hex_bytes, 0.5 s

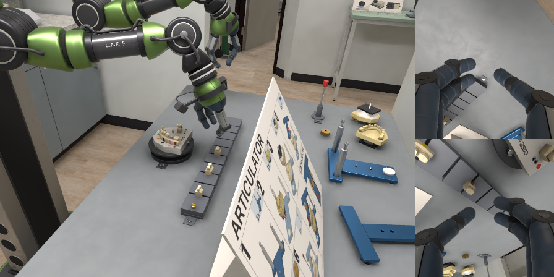R 25 397 670, 14 94 31, -59 -17 79, 23, tips 0 -21 145, 12 20 147, -12 19 147. L 56 336 979, 0 100 0, 95 0 32, 23, tips 0 21 145, 12 -20 147, -12 -19 147. Base. Camera 500, 1 54 84, 100 -2 0

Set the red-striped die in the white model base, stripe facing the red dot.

83076C91F74885159ED07800800800800800800800800800800800800800800800D1A800800800800800800800800800800800800
